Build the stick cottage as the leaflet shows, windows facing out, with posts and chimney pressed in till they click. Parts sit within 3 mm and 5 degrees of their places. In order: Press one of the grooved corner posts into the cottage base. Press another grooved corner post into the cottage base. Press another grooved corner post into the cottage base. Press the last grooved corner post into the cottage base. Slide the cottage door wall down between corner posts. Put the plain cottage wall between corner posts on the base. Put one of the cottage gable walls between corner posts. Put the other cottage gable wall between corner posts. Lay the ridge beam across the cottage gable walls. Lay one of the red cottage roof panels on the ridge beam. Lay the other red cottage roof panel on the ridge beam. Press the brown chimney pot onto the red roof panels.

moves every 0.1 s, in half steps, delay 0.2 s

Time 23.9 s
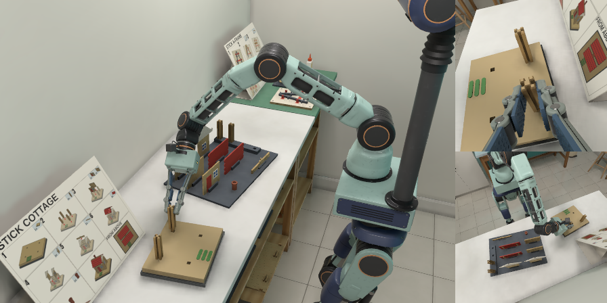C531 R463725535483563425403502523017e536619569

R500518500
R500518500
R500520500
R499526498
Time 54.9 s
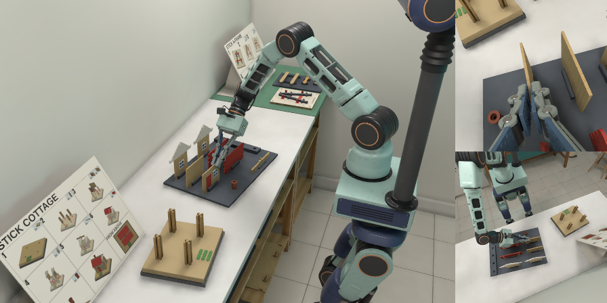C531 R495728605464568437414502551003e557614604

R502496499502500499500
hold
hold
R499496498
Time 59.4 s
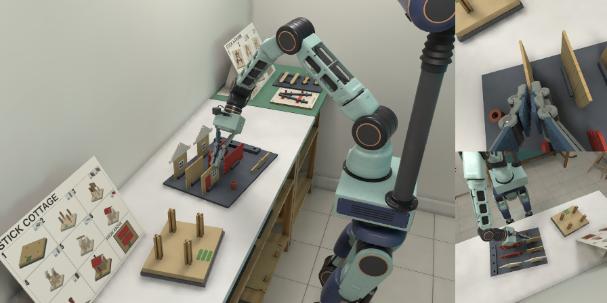C531 R494727603469577445414502551003e556608596

hold
R500496500502500499500
R500496500
R500496500502500499500
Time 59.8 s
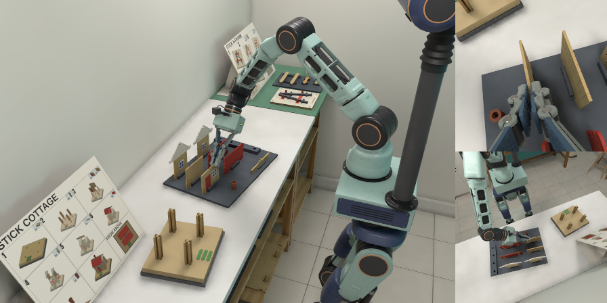C531 R494727603469578445414502551003e556608596

hold
R502496499502500499500
hold
R500494500502500499500
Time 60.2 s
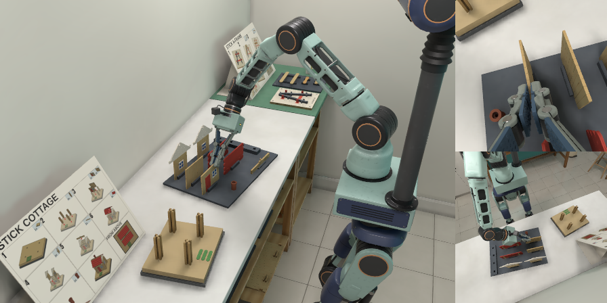C531 R494727603469578446414502551003e555608595

hold
R499496498502500499500
hold
hold
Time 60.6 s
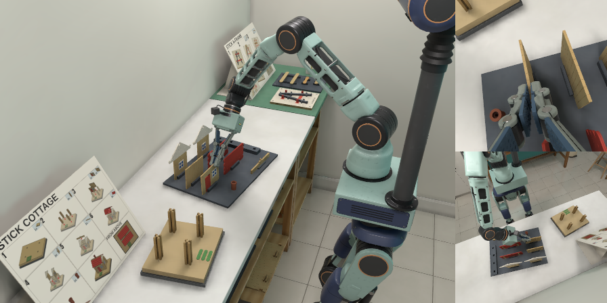C531 R494726603470579447414502551003e555607595

R502494499502500499500
hold
hold
R500496500502500499500
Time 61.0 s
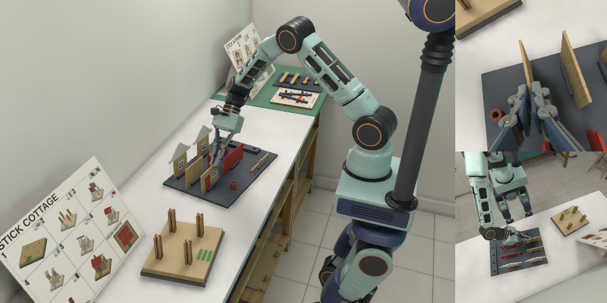C531 R494726603470580448414502551003e555607594

hold
R500494500
hold
R500496500502500499500
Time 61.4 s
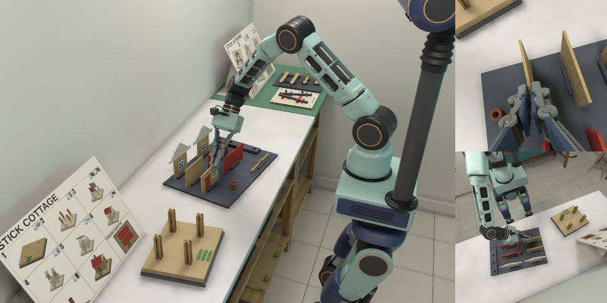C531 R494726603471581448414502551003e555607593

R500496500
hold
hold
hold
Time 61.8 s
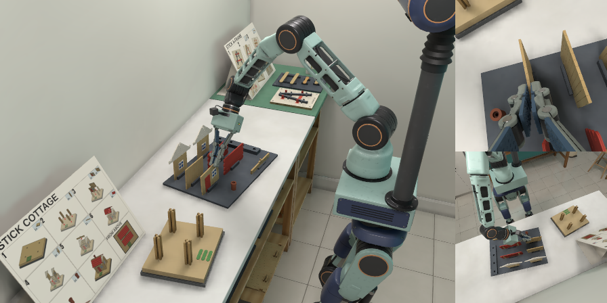C531 R493726602471581449414502551003e555606593

R502496499502500499500
hold
hold
R500496500502500499500
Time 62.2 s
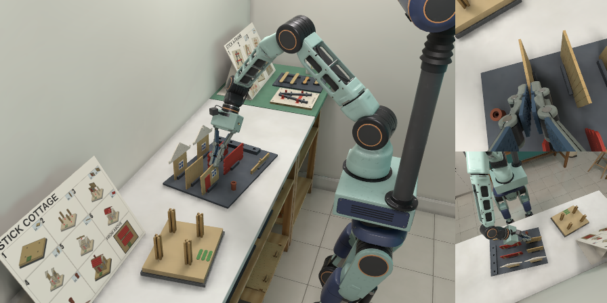C531 R493726602472582450414502551003e555606592

hold
R500494500
hold
hold
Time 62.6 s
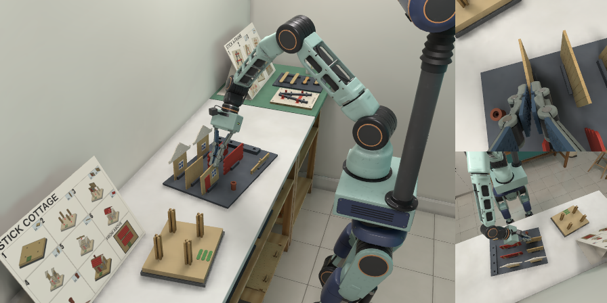C531 R493726602472582450414502551003e555606592

R501496497502498499500
hold
R502496499502500499500
R500496500
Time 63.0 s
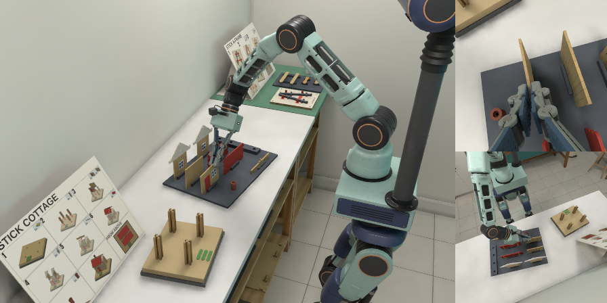C531 R493726602473583451414502551003e555605591

hold
R500496500502500499500
hold
R502494499
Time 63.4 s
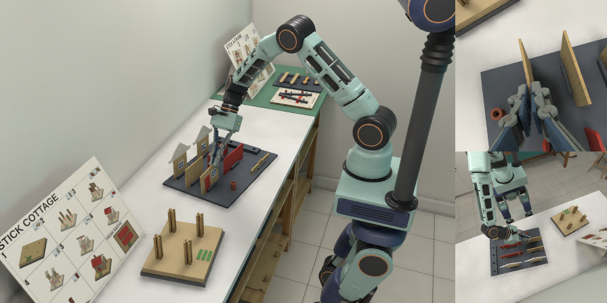C531 R493726602473583451414502551003e555605591

hold
R500496500502500499500
R499496498
hold
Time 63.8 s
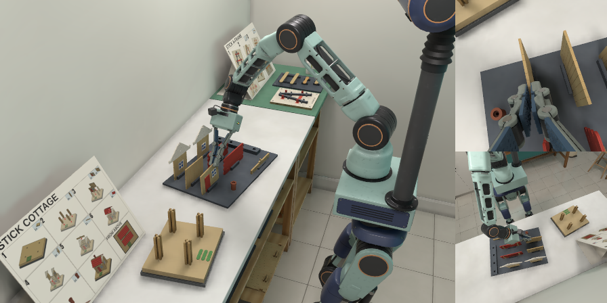C531 R493726602474584452414502551003e555605590

hold
R502496499503500501500
hold
R500494500
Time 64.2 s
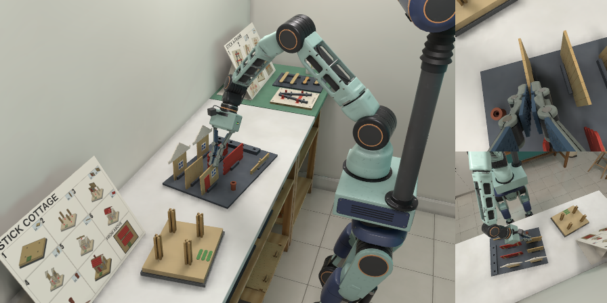C531 R493725602474584453414502551003e555605589

hold
R500494500502498499500
hold
R500496500502500499500
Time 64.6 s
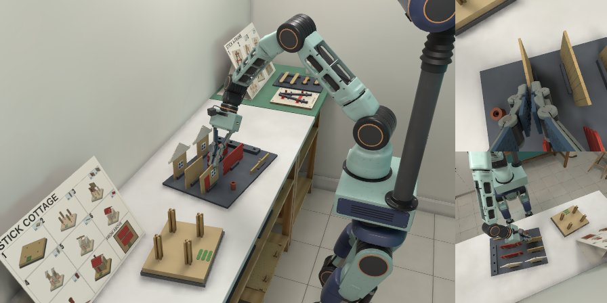C531 R493725602474585454414501551003e555604589

hold
hold
R502494499
R502494499502500499500
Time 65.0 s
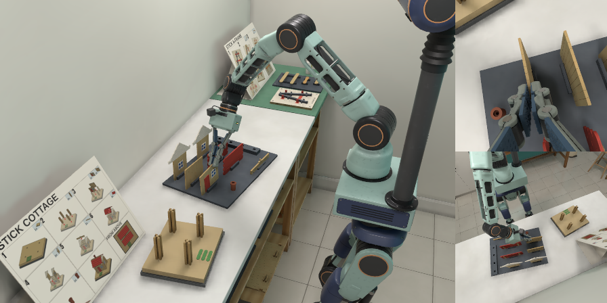C531 R493725601474585454414502551003e555604588

hold
hold
R500496500502498499500
hold
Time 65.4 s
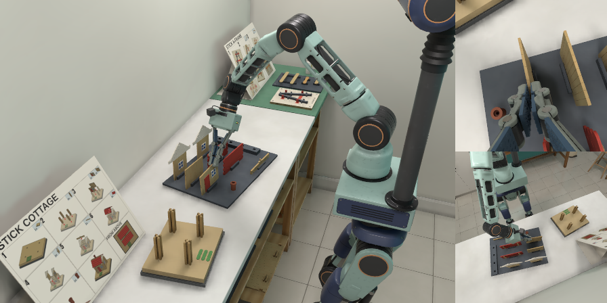C531 R493725601475586455414502551003e555604588

hold
hold
R500494500502500499500
hold
hold
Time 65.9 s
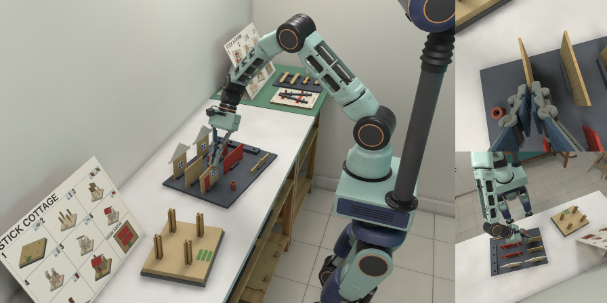C531 R493725601476586455414502551003e555604587

hold
R502496499502500499500
hold
hold
